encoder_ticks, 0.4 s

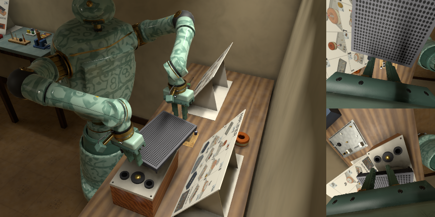R joints 132 39 -128 84 -83 77 94, 595 -255 257, 16 14 -98, -98 -11 -17, 30. L joints 129 5 -120 78 -87 85 -44, 555 23 259, 13 4 -99, -98 -15 -13, 30. Torso joints 271. Base. Camera 1086 -639 963, -54 57 -62, 72 69 0
3552,2493,592,3004,1100,2928,3119,30,3521,2110,688,2936,1055,3017,1544,30,271,0,0,2048

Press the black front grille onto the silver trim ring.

3437,2542,633,2943,1112,2899,2902,30,3459,2003,701,2953,1032,2949,1848,30,271,0,0,2048
